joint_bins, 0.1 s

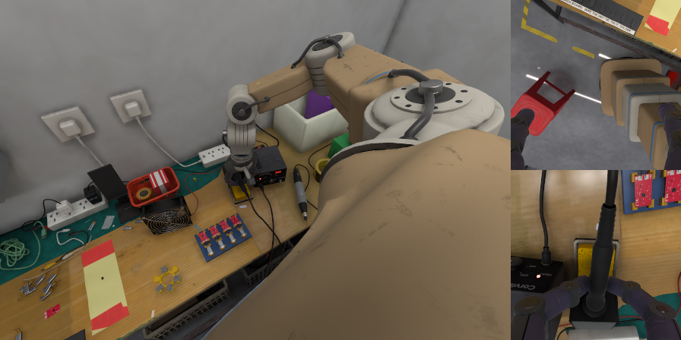R joints 72 58 -100 99 -63 -21 72, 358 -410 86, 12 -7 -99, 57 82 1, 12, tips 0 -13 145, 0 16 146. L joints 134 46 -116 137 -73 25 -92, 279 284 339, 0 0 -100, 0 -100 0, 126, tips 0 75 146, 0 -74 147. Torso joints 574. Base. Head -55 50. Camera 61 -64 689, 37 -53 -77, -82 -57 0

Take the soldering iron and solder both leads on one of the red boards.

128 128 128 128 128 128 128 0 128 128 128 128 128 128 128 128 128 128 128 128 128 255 128 128 128 128 128 128 128 128 128 128 128 128
